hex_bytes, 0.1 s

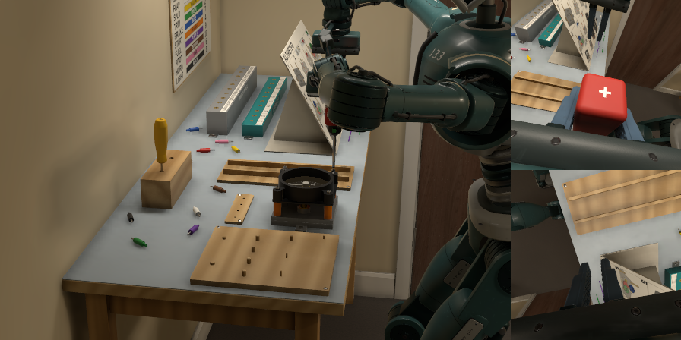R 191 593 2004, 0 100 1, -98 0 18, 16. L 175 560 1785, 14 49 86, 99 0 -17, 42. Base. Camera 809, 0 38 92, 100 1 0

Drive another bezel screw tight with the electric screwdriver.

800800800800800800DB3800800800800800800BE7800800800
